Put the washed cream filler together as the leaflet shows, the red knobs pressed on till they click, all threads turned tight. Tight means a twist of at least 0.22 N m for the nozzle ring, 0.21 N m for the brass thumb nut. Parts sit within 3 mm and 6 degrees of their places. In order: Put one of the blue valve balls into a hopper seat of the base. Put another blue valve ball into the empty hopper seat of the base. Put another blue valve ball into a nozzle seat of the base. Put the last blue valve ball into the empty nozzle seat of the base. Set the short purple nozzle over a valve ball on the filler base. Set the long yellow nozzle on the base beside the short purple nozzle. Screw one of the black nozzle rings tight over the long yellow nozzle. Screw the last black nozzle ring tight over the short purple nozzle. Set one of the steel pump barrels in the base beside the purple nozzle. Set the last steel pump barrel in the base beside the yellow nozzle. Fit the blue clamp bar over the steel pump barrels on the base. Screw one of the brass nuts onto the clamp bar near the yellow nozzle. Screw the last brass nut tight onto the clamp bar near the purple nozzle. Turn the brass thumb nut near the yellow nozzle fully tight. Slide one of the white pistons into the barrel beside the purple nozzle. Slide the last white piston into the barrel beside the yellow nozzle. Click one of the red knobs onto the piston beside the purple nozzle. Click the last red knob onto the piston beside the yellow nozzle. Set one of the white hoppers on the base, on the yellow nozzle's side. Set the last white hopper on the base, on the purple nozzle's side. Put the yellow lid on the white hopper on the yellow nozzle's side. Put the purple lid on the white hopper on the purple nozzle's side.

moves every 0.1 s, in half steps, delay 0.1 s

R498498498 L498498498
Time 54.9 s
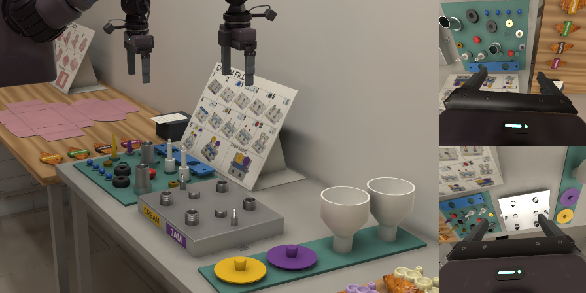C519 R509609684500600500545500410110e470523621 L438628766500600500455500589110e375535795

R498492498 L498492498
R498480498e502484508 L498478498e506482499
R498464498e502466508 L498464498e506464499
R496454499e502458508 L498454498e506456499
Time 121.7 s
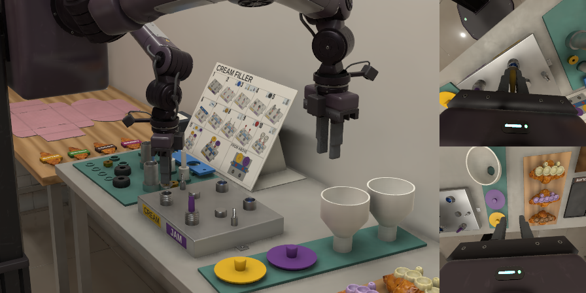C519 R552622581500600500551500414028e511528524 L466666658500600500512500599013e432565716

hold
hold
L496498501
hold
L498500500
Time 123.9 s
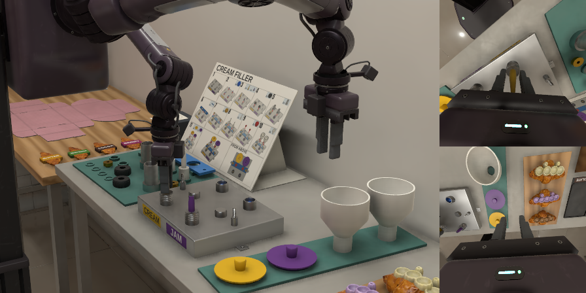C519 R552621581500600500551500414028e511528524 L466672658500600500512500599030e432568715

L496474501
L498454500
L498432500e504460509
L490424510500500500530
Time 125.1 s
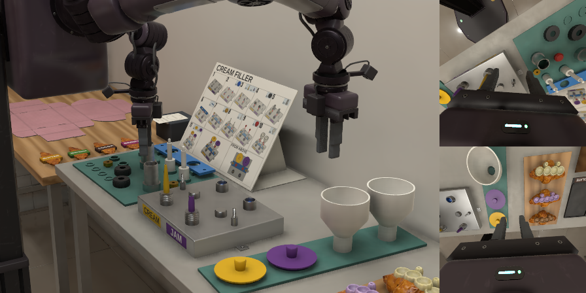C519 R552621582500600500551500414028e511527524 L450655682500600500502500600060e405553730

L445538577500486500500
L444542575500488500500
L448544574502490500500
L456548564502492500500
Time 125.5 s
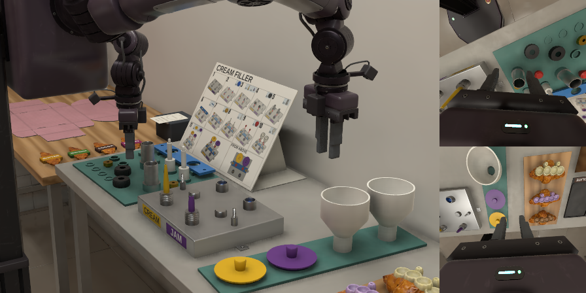C519 R552621581500600500551500414028e511528524 L438664699500600500491500600060e384554731

L465552548500494500500
L478548531
L489536515e515508501
L495522503e515502503
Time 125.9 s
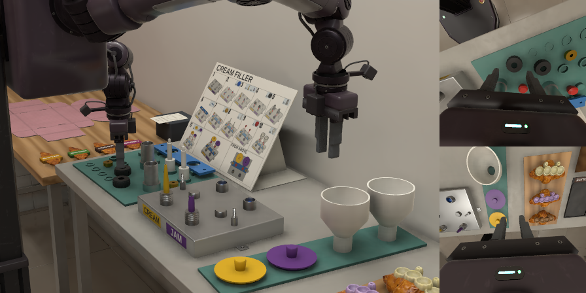C519 R552621582500600500551500414028e511527524 L430675710499600500487500599060e378556730

hold
L498500498
hold
hold
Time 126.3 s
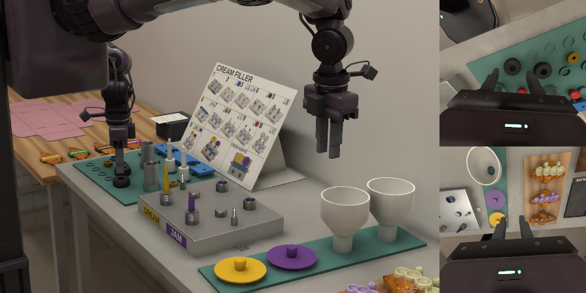C519 R552621582500600500551500414028e511527524 L430678711500600500487500599060e379556730

L500512498
L502526498500498498500
L500534498
L498534498
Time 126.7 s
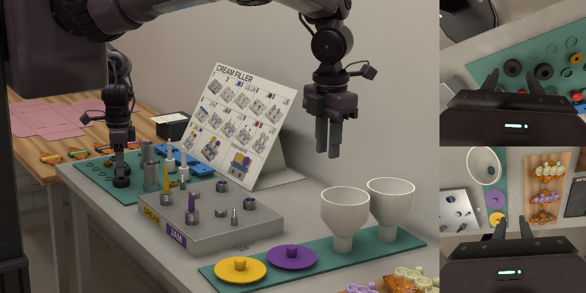C519 R552621582500600500551500414028e511527524 L430681711500600500486500599060e381557730

L498528498
L498520498
L498510498
hold
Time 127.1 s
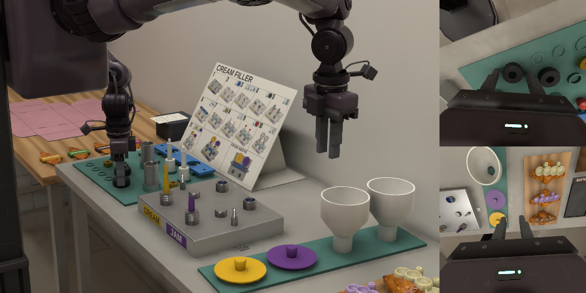C519 R552621582500600500551500414028e511527524 L430687711500600500486500599060e384560730

hold
L498500498500500500460
L498500498500500500460
L500498498500500500460
L500498498500500500460
